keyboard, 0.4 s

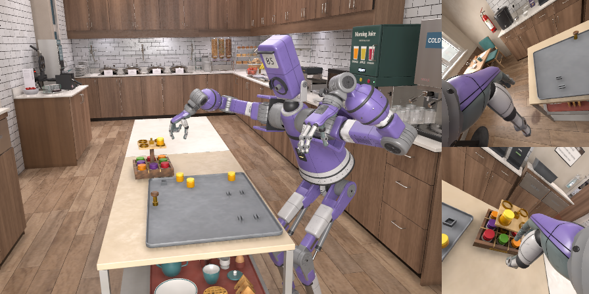R -219 456 1850, -1 100 0, -100 -1 3, 28, tips 15 17 124, 15 76 126, 7 44 74, -10 40 66. L 298 332 1195, 0 100 0, 83 0 56, 96, tips 15 12 123, 21 -106 124, 4 -106 125, -13 -107 122. Base. Camera 632, 0 27 96, 100 2 0

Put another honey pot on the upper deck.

R> d9 f30 s89 e1
